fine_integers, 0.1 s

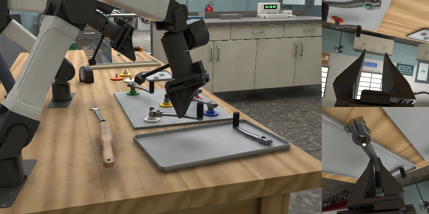R 430 -76 59, 31 -15 -94, 42 91 0, 13. L 307 353 135, 81 17 -57, -20 98 0, 40. Camera 313 -986 349, 7 96 -29, 100 -8 -1
43004,-7603,5854,6045,27352,-1089,1281,30707,35328,13535,-2195,21657,1162,3983

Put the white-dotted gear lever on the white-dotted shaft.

42775,-6008,6046,4054,27696,-757,281,30711,35326,13544,-2188,21651,1157,3983
